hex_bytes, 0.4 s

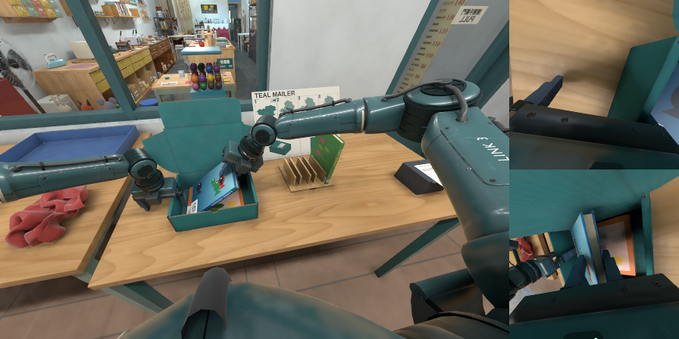R -86 375 403, -54 83 13, 83 52 17, 31. L -303 474 358, -7 99 13, 98 4 19, 110. Base. Head -11 41. Camera 493, 0 66 75, 100 0 0

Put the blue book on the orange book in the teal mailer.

7B09599575DF80D78E95280080080080080080000A800800800800800
